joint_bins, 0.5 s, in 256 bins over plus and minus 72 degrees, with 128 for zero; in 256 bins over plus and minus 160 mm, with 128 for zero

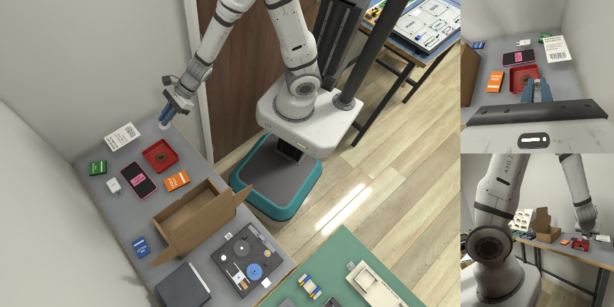R joints 50 18 136 125 30 28, 448 -319 985, 72 -22 -66, -29 -96 -1, 12. Torso joints 511. Camera 785 235 1819, -39 -30 -87, -60 80 0

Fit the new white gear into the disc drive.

101 105 135 126 106 152 0 128
